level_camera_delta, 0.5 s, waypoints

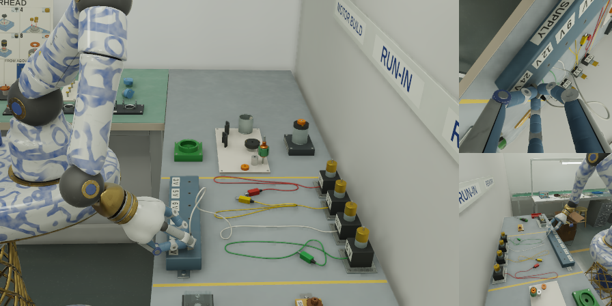R -63 681 871, 67 68 30, 64 -73 23, 5, tips 0 -5 143, 11 5 145, -11 7 146. Base. Camera 734, 2 48 88, 100 -4 0

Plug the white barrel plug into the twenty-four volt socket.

R504496501500500501498t500509495i483492490m517490489
